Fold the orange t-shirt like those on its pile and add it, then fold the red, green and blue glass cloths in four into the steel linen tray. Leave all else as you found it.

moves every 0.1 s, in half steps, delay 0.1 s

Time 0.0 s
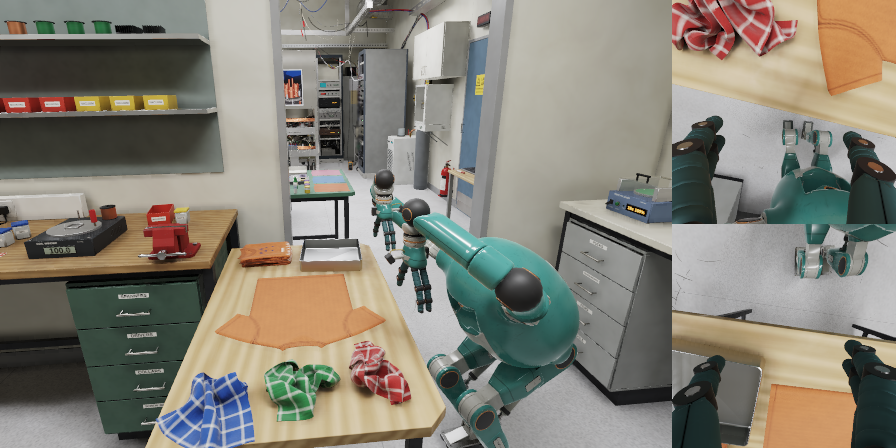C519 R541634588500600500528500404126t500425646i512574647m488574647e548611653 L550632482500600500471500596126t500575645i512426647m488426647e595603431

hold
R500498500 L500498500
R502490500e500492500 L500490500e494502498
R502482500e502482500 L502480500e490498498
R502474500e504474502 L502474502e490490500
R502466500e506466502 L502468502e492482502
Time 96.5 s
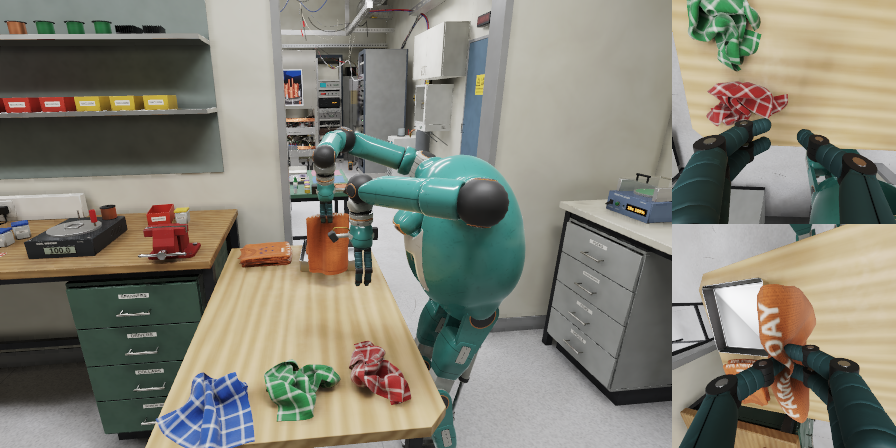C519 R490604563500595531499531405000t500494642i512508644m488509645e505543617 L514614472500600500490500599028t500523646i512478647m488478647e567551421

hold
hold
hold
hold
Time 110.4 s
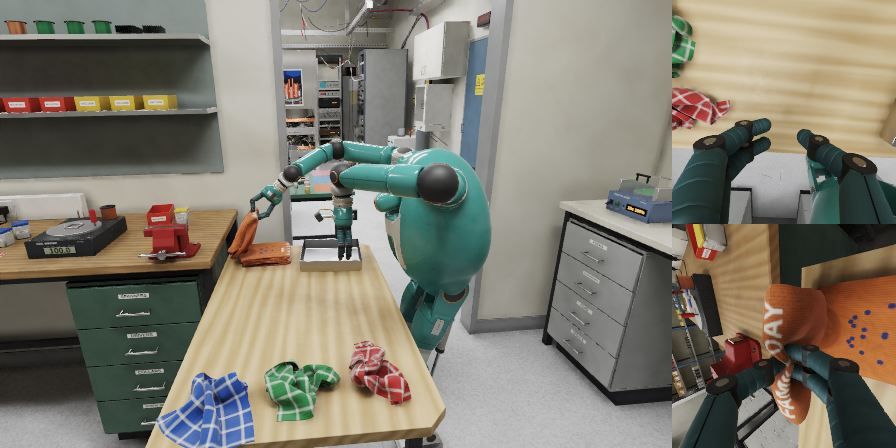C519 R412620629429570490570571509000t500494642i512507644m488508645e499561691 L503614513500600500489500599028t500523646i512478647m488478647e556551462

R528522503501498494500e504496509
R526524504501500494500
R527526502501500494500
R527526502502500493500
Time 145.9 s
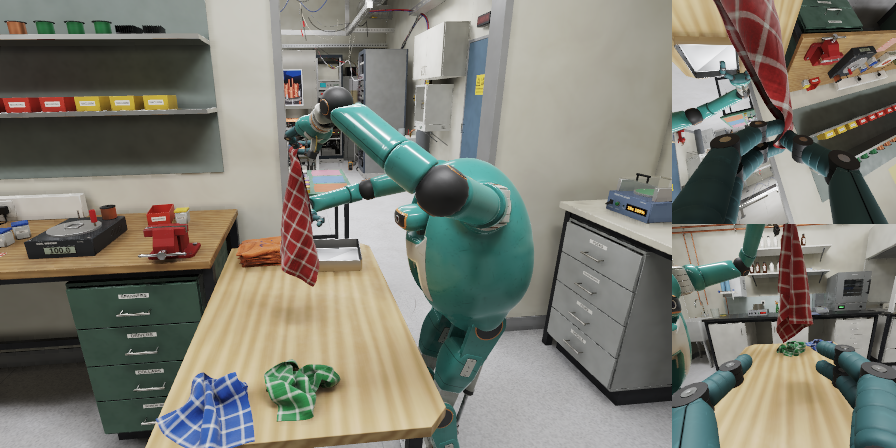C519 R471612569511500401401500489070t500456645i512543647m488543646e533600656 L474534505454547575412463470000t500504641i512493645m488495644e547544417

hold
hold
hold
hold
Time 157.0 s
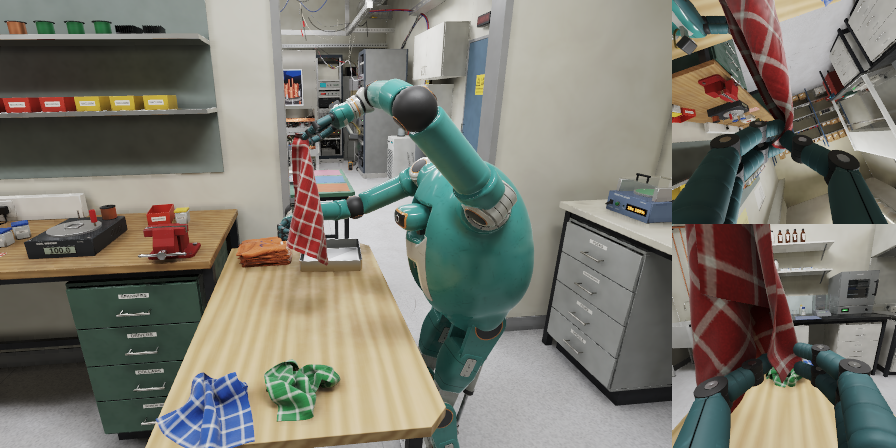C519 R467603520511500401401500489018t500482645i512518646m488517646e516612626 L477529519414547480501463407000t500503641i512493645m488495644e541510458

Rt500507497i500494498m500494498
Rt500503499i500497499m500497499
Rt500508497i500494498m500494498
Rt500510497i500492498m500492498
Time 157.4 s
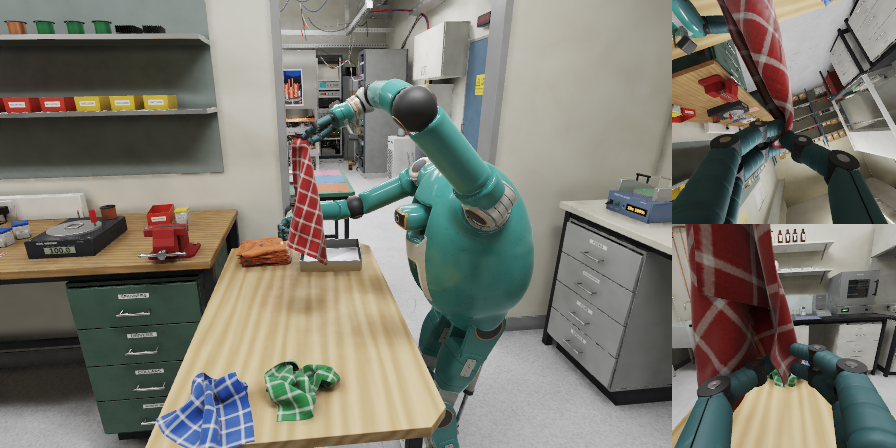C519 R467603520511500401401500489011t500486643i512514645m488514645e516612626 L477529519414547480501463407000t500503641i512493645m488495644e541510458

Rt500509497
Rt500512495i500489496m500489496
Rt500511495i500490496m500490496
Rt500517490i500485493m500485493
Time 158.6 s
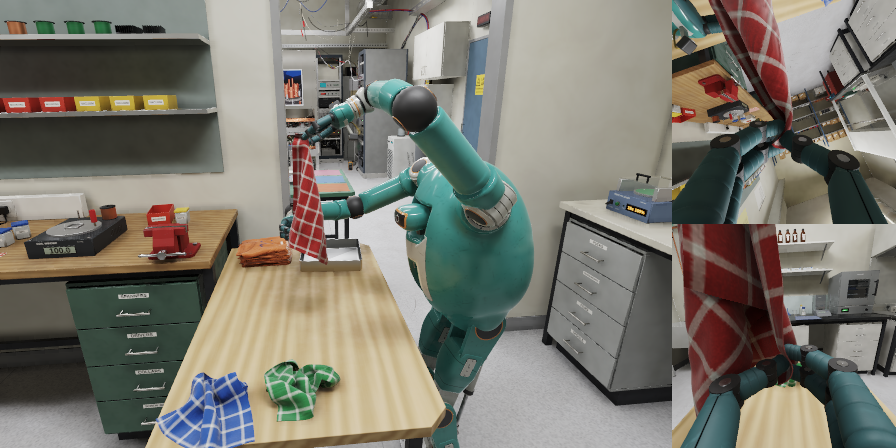C519 R467603520511500401401500489000t500498640i512506644m488505643e516612626 L477529519414547480501463407000t500503641i512493645m488495644e541510458

hold
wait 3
R506502508502500499500 L500504494503498497500
R510504515504502499500 L500508485505496495500
R513506520506504500500 L499512481510494494500
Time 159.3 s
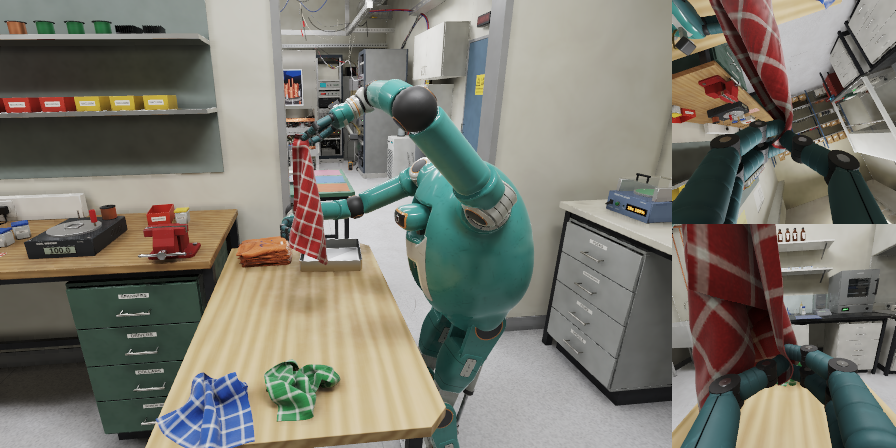C519 R467603520511501401401500489000t500498640i512506644m488505643e517612627 L477529518414548480501463407000t500503641i512493645m488495644e541510458

R515506522508506500500 L497514479510494492500
R516506525511506499500 L498518477511494490500
R518504525511506499500 L496520474513494489500
R521504528511506499500 L497524472515492490500
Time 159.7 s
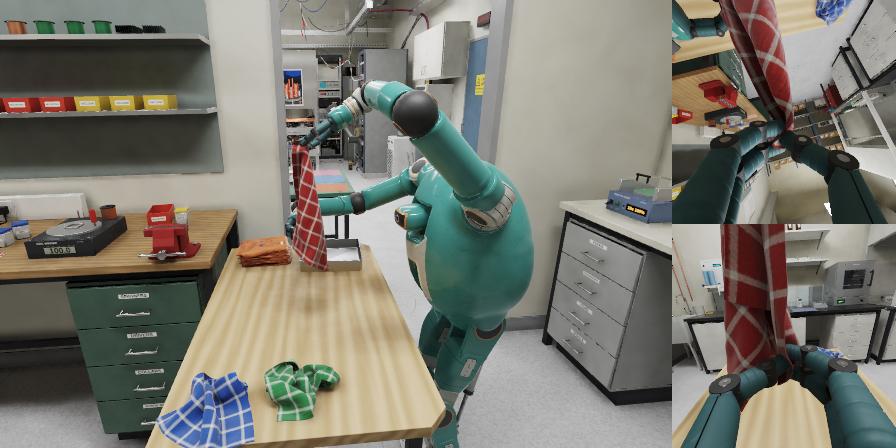C519 R471604526507508401400501493000t500498641i512506644m488504643e519610634 L477533513419555480504471404000t500503641i512493645m488495644e540512454

R521504528511506499500 L497526470516492488500
R523504531513508499500e516468548 L497530470516492488500
R523502531513508499500e516460550 L496532470516492488500
R525498531513508497500e518458548 L496536468516490486500
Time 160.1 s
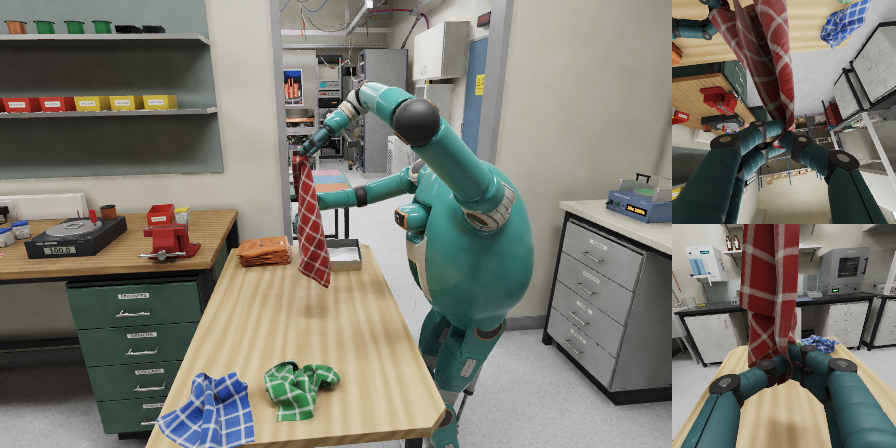C519 R475605532501516401400502499000t500498640i512506644m488504643e523605644 L476539507425564483507482402000t500503641i512493645m488496644e540516448

R525496531513508497500t500519488 L498538468518490486500
R525496529515508500500 L497540470518490486500
R527498530515508498500i500481490m500483491 L497544470519490484500
R526494527515508498500 L497544472521490485500
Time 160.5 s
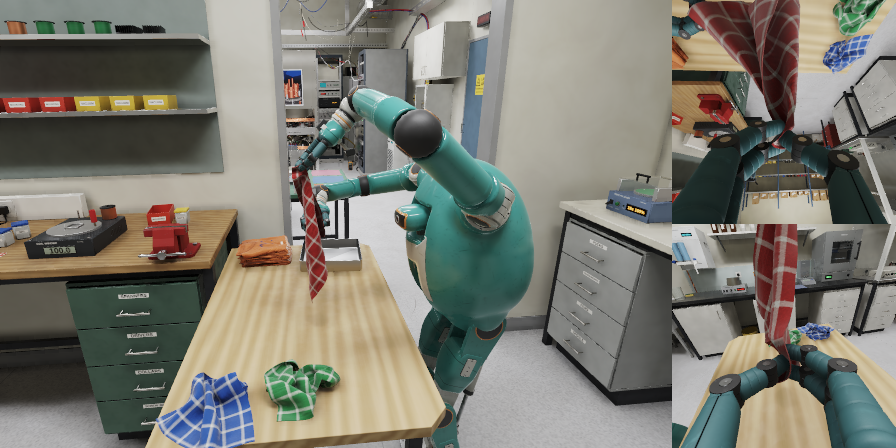C519 R481605539495526404400503506000t500498640i512506644m488504643e527596654 L476548501433573487513494401000t500503641i512493645m488496644e539521441

R525492529515508498500 L497546470521490485500e507524467
R526492527515508498500 L497548472519490484500e508522469
R526490526515508498500t500519488 L498550475519490484500m500518490
R525490523517510498500 L498550475521490485500
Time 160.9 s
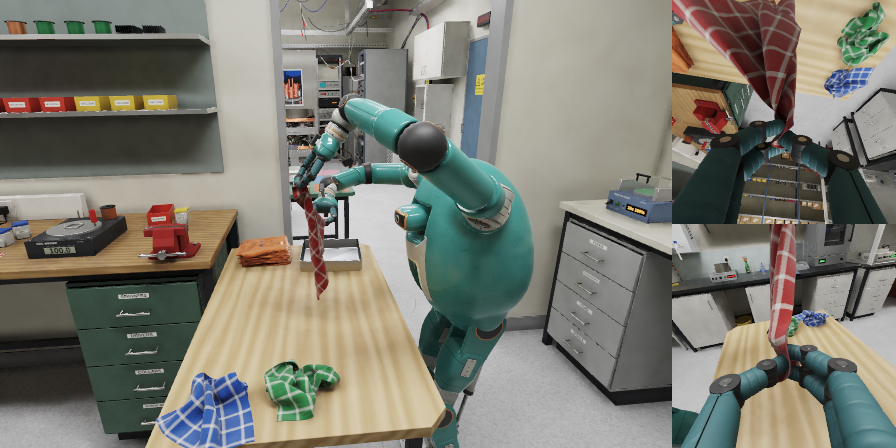C519 R486604545490537408401504513000t500498640i512506644m488503643e532584661 L476558495443582494521507402000t500503641i512493645m488496644e540526434

R524490521515508498500 L498550477518490486500
R524486521515508500500 L499550479518490486500
R524486521515508500500 L499552481518492486500e515514475
R523486516515508498500 L500550484518492486500e527486484
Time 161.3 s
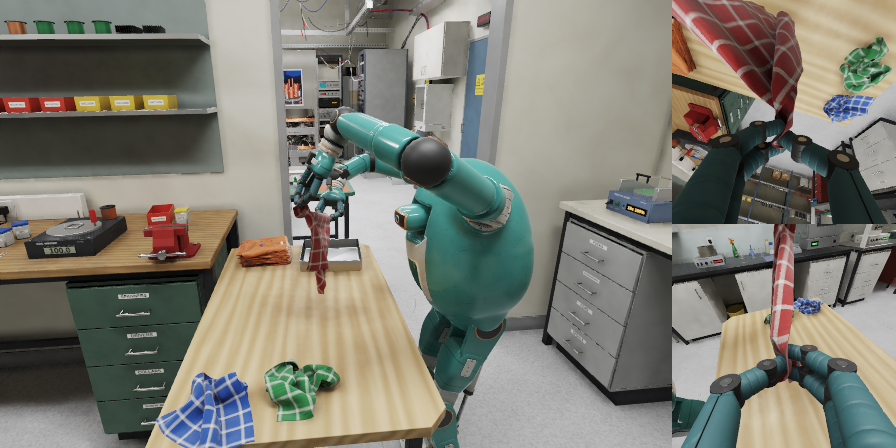C519 R491601550484547413402503520000t500498640i512506644m488503643e537571665 L476570490452588502529518406000t500503641i512493645m488496644e541533428

R521486514513508497500 L500548484518490486500e530478487
R519484513513508499500 L500546484516492488500m500518490e523486490
R518486511513506497500 L500548485516492488500e513500489
R516486508513506497500 L501546490515492490500e509506488
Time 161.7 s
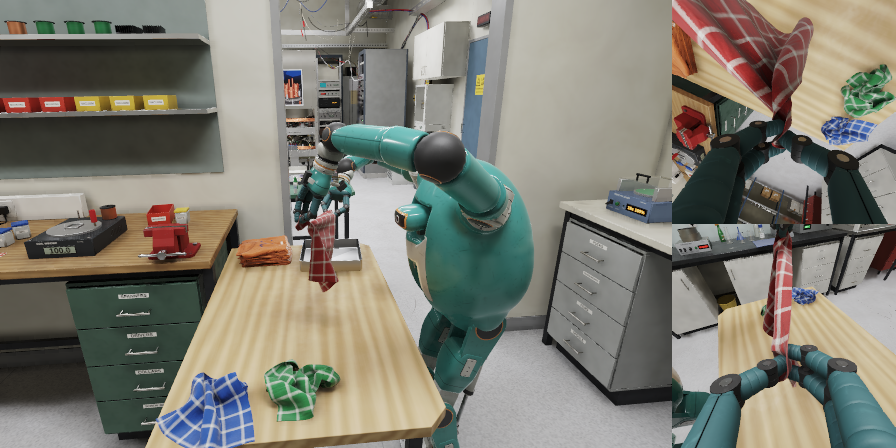C519 R496598553480555419403502526000t500499640i512506644m488503643e541562667 L476580487460591510537526411000t500503641i512493645m488496644e547530425

R514486508511506499500 L500544492513492489500e503510490
R515486506508506500500 L502538492511494490500e500512492
R513486505508506500500 L502534494510496492500e500514492
R511488505506504500500 L502530494510496492500e502510492
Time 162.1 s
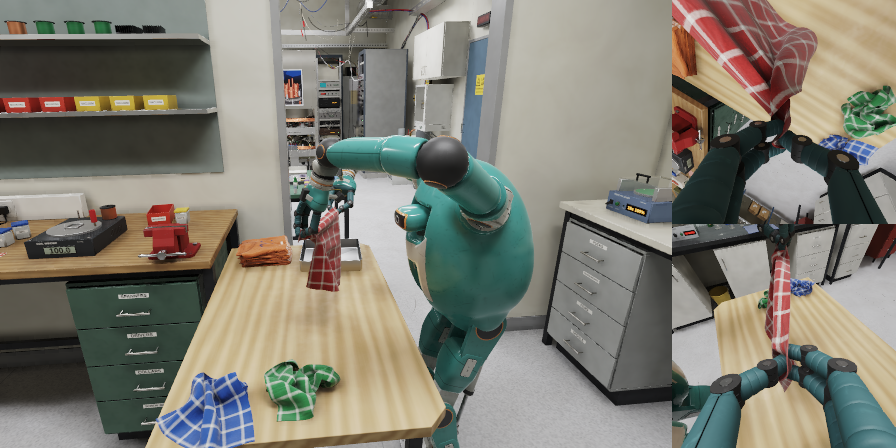C519 R498596554477561424404501530000t500499640i512506645m488503643e542558667 L476588486465592517543531415000t500503641i512493645m488496644e548532423

R507492504507504498500 L501526496508496494500
R506496502m500483491 L501516498
R502496501 L501504498501498498500
hold
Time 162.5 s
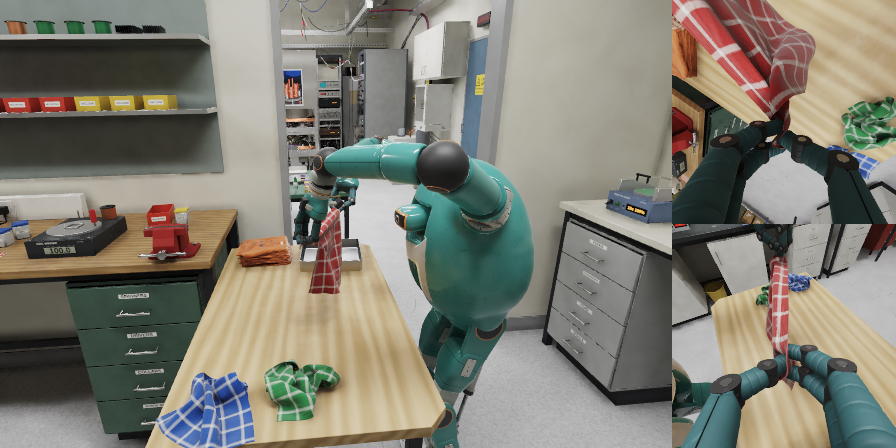C519 R500594555475565428405500532000t500499640i512506645m488503643e542556667 L477594486469593521546534418000t500503641i512493645m488496644e548534422

Rt500519488i500480489 L499500498500500500500
hold
hold
L501500498 E499504
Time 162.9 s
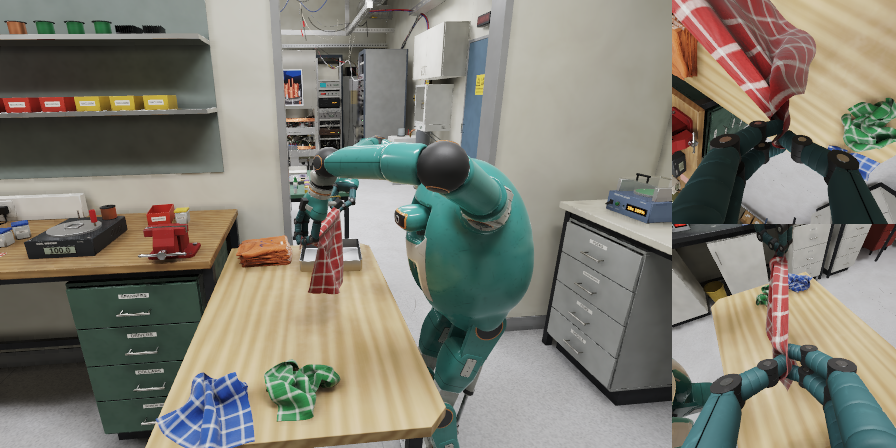C519 R500594555475565428405500532000t500499640i512506645m488503643e542556666 L477594485469593521547534418000t500503641i512493645m488496644e548534422

E497524
E493552
E490577
E489583
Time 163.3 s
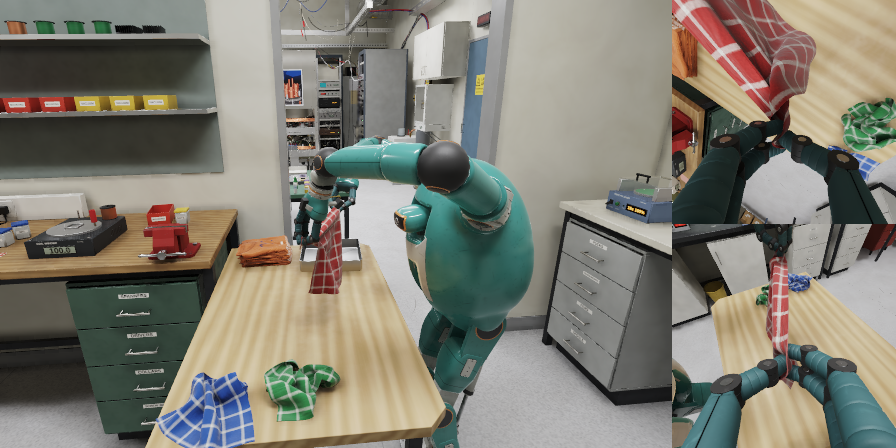C519 R500594555475565428405500532000t500499641i512506645m488503643e542556666 L477594485469593521547534418000t500503641i512493645m488496644e548534422

E492566
hold
hold
hold
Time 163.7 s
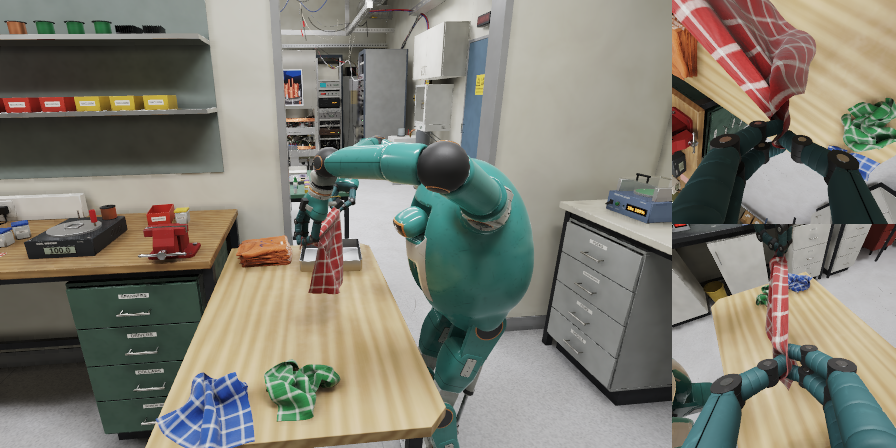C519 R500594555475565428405500532000t500499641i512506645m488503643e542556666 L477594485469593521547534418000t500503641i512493645m488496644e548534422

hold
hold
hold
hold
R509514498 L507512495e508490500
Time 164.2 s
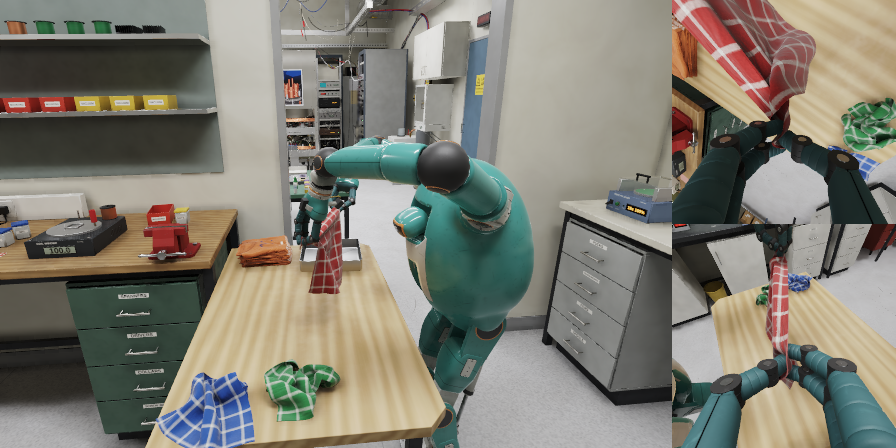C519 R500594555475565428405500532000t500499641i512506645m488503643e542556666 L477594485469593521547534418000t500503641i512493645m488496644e548534422

R517528495 L516524493e516478501
R517532495 L516528491e515474505
R513532497 L511528494e511476508
R506532499 L507530497e504480511
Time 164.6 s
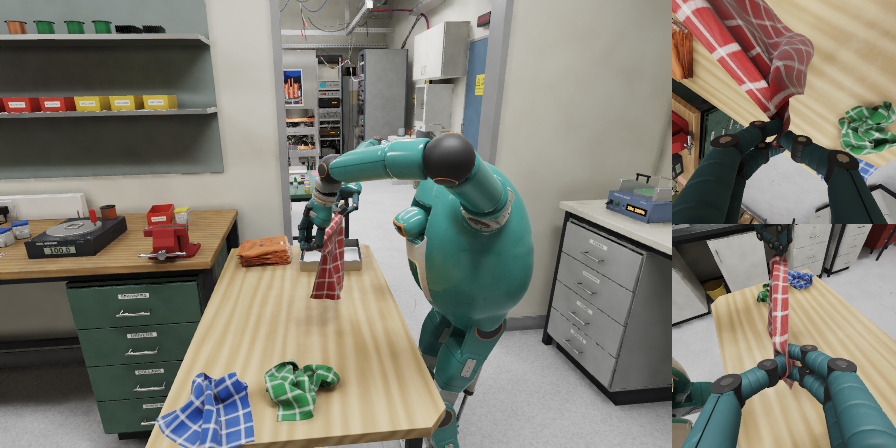C519 R503599554475564428405500532000t500499641i512506645m488503643e542557667 L479598484469593521547535419000t500503641i512493645m488496644e550531422

R502530500 L502528498e499484512
R498530502 L496528499e494490511
R491526504 L490524500e489492514
R482526507 L483526505e479504514
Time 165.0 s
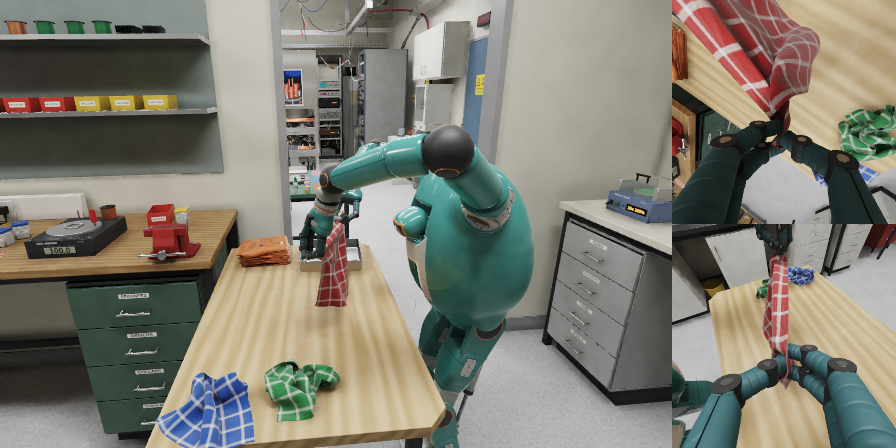C519 R503605554476564428405500532000t500499641i512506645m488503643e541560667 L479604485469593522547535419000t500503641i512493645m488496644e550527424

R476524509 L476522507e476506515
R473526511 L472526508e470512518
R471526512 L471526510
R469526512 L469526510
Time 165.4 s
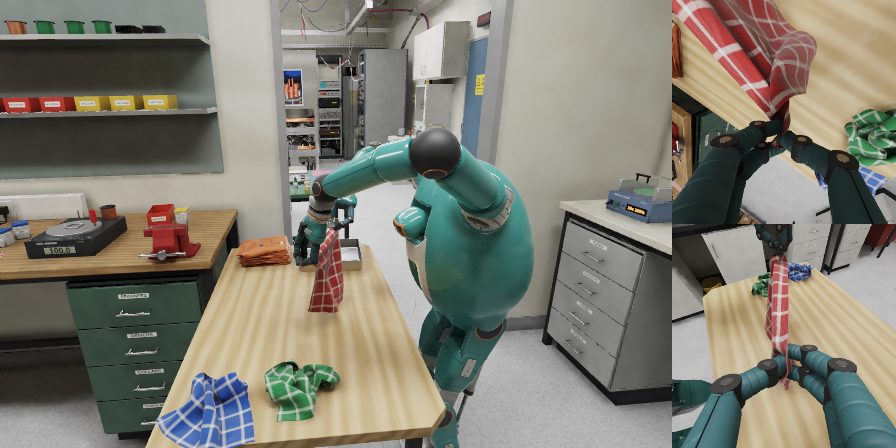C519 R498611555476565428405500532000t500499641i512506645m488503643e540562667 L474610486469593521547534419000t500503641i512493645m488496644e545529428

R469528512 L467528509
R467532513 L465530511
R462532515 L465532513
R460532514e491512496 L463534513
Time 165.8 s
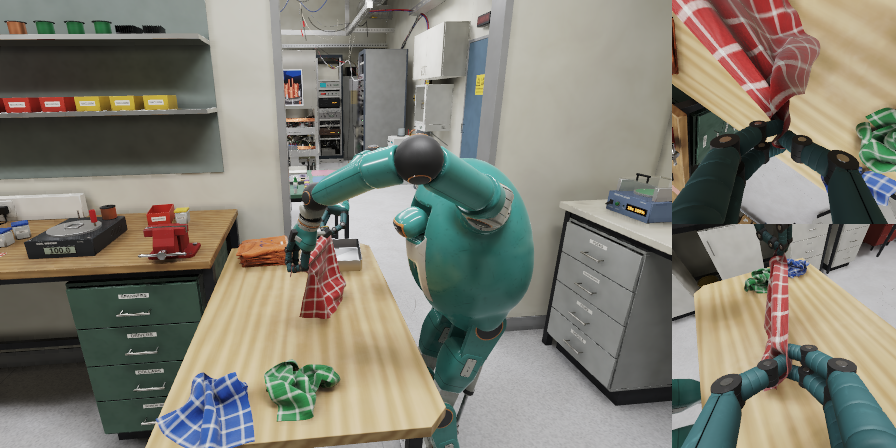C519 R491617558476565428405500532000t500499641i512506645m488503643e539566666 L468616488469593521547534419000t500503641i512493645m488496644e539532432

R460532514 L460532514
R460532514 L461532512
R462532515 L463532513
R464530515 L463530513
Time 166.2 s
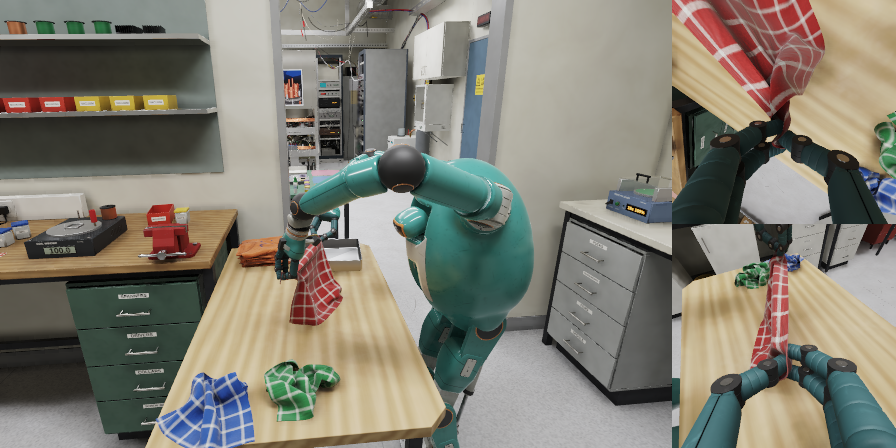C519 R483624560476564427405500532000t500499641i512506645m488503643e536569665 L459623491469593521547534418000t500503641i512493645m488496644e531537437

R464530515 L465528513
R465528513 L465528511
R465526513 L467528511
R465526513 L467528511
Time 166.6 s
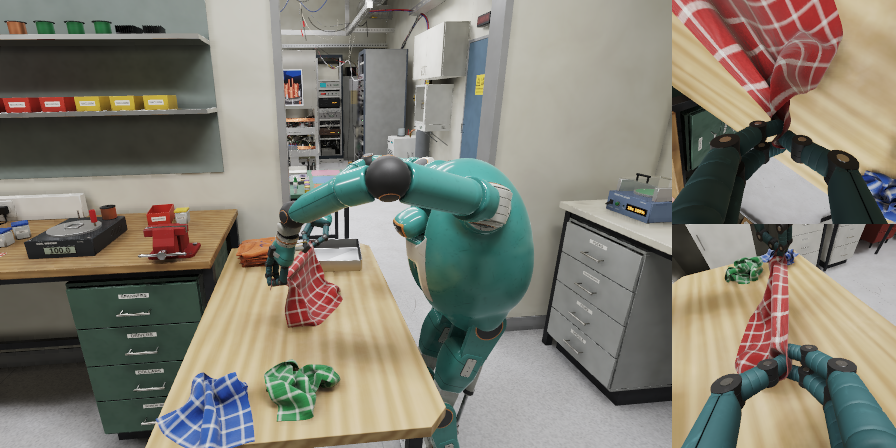C519 R475630563476564427405500532000t500499641i512506645m488503643e534574663 L452629494469593521547534418000t500503641i512493645m488496644e525543442

R465526513 L465526511
R465524513 L465524511
R465522513 L465522513
R465520513 L463520513
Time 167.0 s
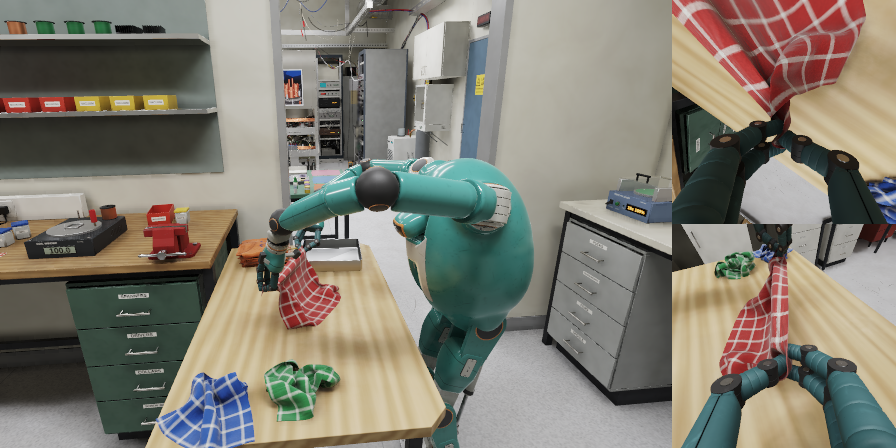C519 R468635566476565428405500532000t500499641i512506645m488503643e532580661 L444634496469593521547534418000t500503641i512493645m488496644e521550447

R465518513 L463520513
R462518515 L463520513
R463516513 L465518511
R478510510 L478510508
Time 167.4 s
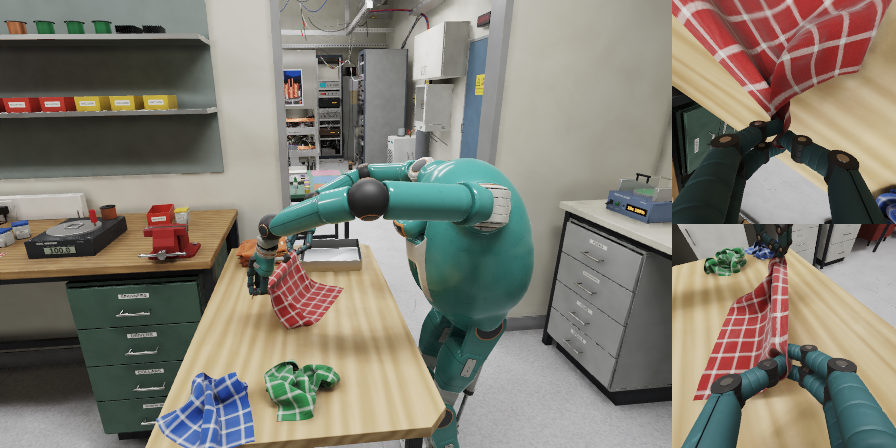C519 R460639568476565428405500532000t500499641i512506645m488503643e529585659 L436638499469593521546534418000t500503641i512493645m488496644e516558454

R493502505 L491504502
hold
hold
hold
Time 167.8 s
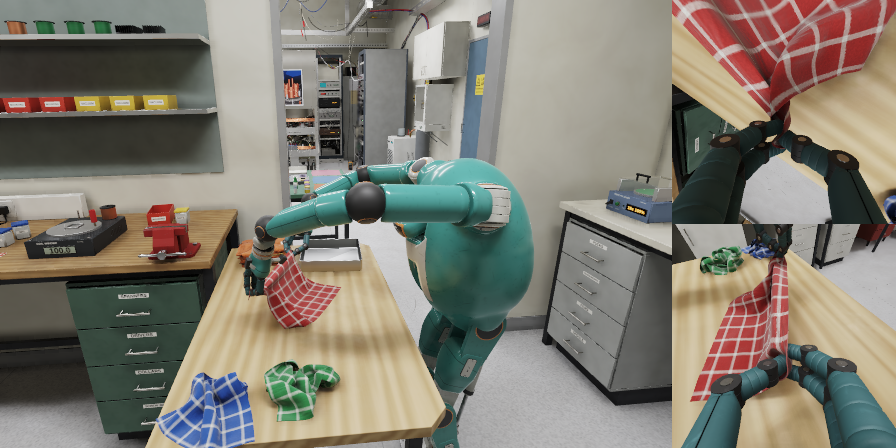C519 R458640569475565428405500532000t500499641i512506645m488503643e528586658 L434639500469593521546534418000t500503641i512493645m488496644e515560457

hold
R502488500 L502486498
R504474499e501480504 L505472497
R506466499e503474505 L505466497
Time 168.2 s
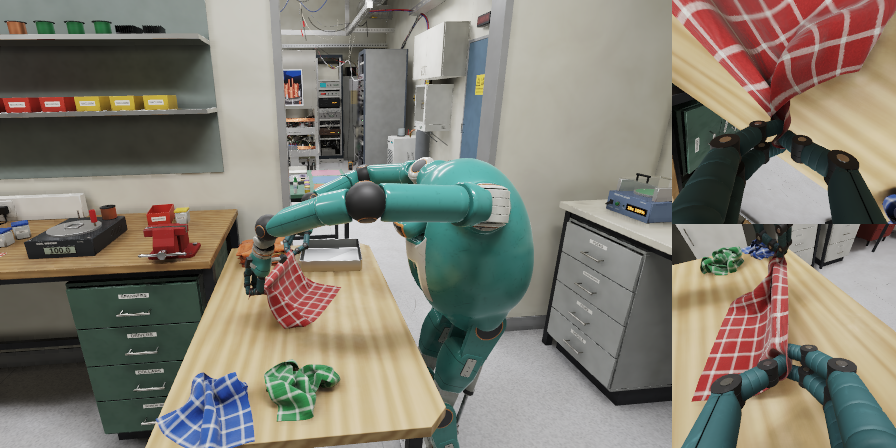C519 R458639569475565428405500532000t500499641i512506645m488503643e529586658 L435637500469593521546534418000t500503641i512493645m488496644e515560456

R506468499e503478505 L505468497
R504470499e503484505 L504470499
R502470500e501484504 L502472498
R500466500 L498468498
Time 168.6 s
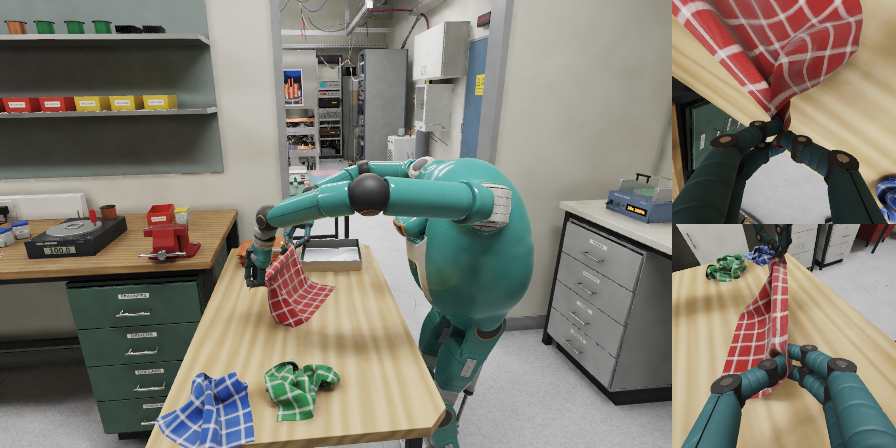C519 R459633569475565428405500532000t500499641i512506645m488503643e529581659 L436632499469593521546534418000t500503641i512493645m488496644e517555455

R502468500 L500468498
R502468500 L500468500
R502468502 L500468500
R500470500 L500470500
